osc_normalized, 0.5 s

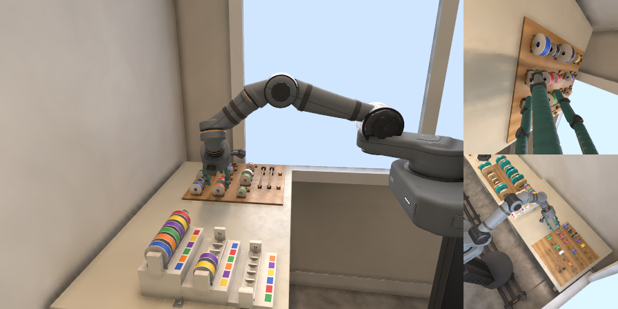R 703 -231 75, 10 -59 -80, 82 -40 40, 66. Base. Camera 435 857 556, 18 -93 -32, -98 -18 -3

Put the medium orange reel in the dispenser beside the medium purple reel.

[0.020, -0.104, -0.145, -0.002, -0.007, 0.000, -0.03, 0.000, 0.000, 0.000]
